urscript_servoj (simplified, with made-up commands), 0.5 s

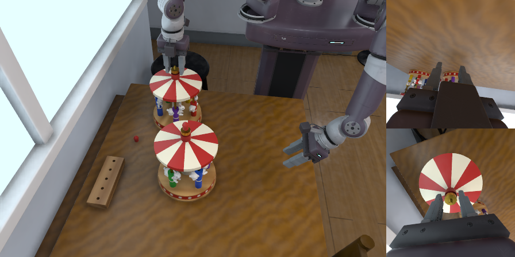R joints 57 15 37 109 0 19 -52, 227 -449 228, 0 0 -100, 9 100 0, 39. L joints -15 58 35 69 76 36 31, 446 -48 85, -4 -58 -81, 100 -7 0, 42. Torso joints 815. Base. Camera 1054 -267 829, -68 -10 -73, -14 99 0
right: servoj([1.0011, 0.2582, 0.6481, 1.9050, -0.0003, 0.3314, -0.9097])
right: rq_move(149)
left: servoj([-0.2626, 1.0153, 0.6034, 1.2093, 1.3232, 0.6322, 0.5430])
left: rq_move(140)
set_torso([0.815])
set_base([0.000, 0.000, 0.0000])

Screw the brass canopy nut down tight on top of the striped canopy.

right: servoj([1.0041, 0.2551, 0.6537, 1.9036, 0.0106, 0.3313, -2.0247])
set_base([0.000, 0.000, 0.0005])
